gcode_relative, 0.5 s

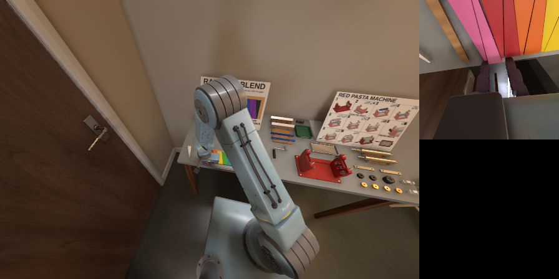R 361 305 21, 0 0 -100, 6 -100 0, 26. Camera 12 200 724, 58 13 -80, 22 -98 0

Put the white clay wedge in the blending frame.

G91 G1 X6.4 Y12.8 Z26.7 A0.0 B-0.1 C22.1 S29.4
